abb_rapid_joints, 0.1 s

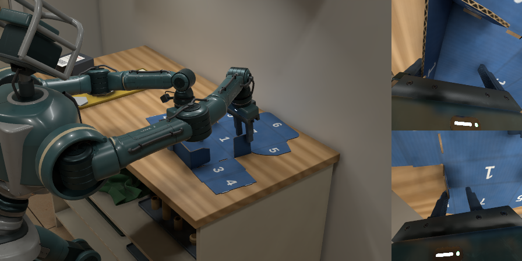R joints 96 9 -98 42 94 -82 33, 653 -119 59, 15 -1 -99, 1 100 0, 42. L joints 78 12 -73 72 82 -96 -32, 514 8 20, -7 -14 -99, 100 -1 -7, 109. Torso joints 258. Base. Camera -378 -1295 964, 51 71 -50, 81 -58 0
T_ROB_R: MoveAbsJ [96.0,9.3,-98.3,41.7,94.5,-82.3,32.7], vmax, fine, tool0;
T_ROB_R: g_MoveTo 42.3;
T_ROB_L: MoveAbsJ [78.4,11.9,-72.8,71.9,82.3,-95.9,-32.1], vmax, fine, tool0;
T_ROB_L: g_MoveTo 109.2;
Set_torso [258.0];
Set_base [0.0,0.0,0.0];

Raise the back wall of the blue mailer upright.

T_ROB_R: MoveAbsJ [95.9,9.4,-98.3,41.0,94.5,-82.9,33.4], vmax, fine, tool0;
T_ROB_R: g_MoveTo 33.3;
T_ROB_L: MoveAbsJ [78.0,10.8,-73.2,68.8,82.9,-96.2,-33.7], vmax, fine, tool0;
T_ROB_L: g_MoveTo 101.3;
